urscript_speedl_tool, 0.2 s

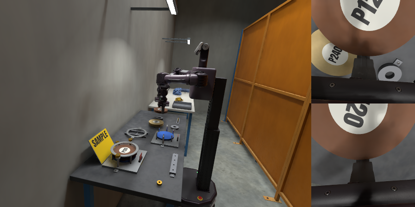R 75 497 1710, -1 100 2, -98 -1 -21, 0. L 109 499 1544, 0 100 -2, 98 1 21, 0. Base. Camera 624, 2 25 97, 100 -7 0

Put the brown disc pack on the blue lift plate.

speedl(in_tool([0.214, 0.035, -0.005, 0.00, 0.00, 0.00]), a=5) # right
rq_move(255) # right
speedl(in_tool([-0.217, -0.037, -0.005, 0.00, 0.00, 0.00]), a=5) # left
rq_move(255) # left
set_base([0.000, 0.000, 0.00])
